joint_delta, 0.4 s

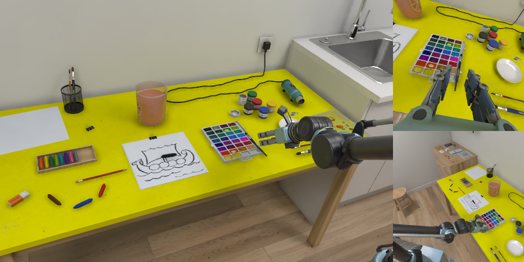R joints -39 -4 131 8 43 -10, 695 381 96, 50 53 -69, 71 -70 -1, 40. Camera -344 322 861, 76 25 -61, 36 -93 8

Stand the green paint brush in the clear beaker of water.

R501507510503497494500
